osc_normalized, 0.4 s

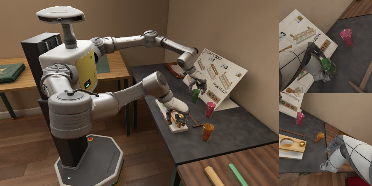R 641 -224 141, 0 0 -100, 100 0 0, 25, tips 14 21 134, 16 79 136, 7 47 80, -11 44 71. L 783 165 79, 0 0 -100, -100 3 0, 37, tips 12 -12 134, 16 -85 135, 7 -47 80, -11 -43 71. Base. Camera 573 -823 670, -15 83 -54, 98 17 0

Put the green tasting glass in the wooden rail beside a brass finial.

[0.000, 0.000, 0.000, 0.000, 0.000, 0.000, 0.51, 0.000, 0.000, 0.000, 0.000, 0.000, 0.000, 0.000, 0.000, 0.000, 0.000, 0.000, 0.000, -0.004, -0.003, 0.001, 0.000, 0.000, 0.000, 0.40, 0.002, -0.007, 0.000, 0.000, 0.031, 0.000, 0.000, 0.000, 0.000, 0.000, 0.000, 0.000, 0.000, 0.000, 0.000]
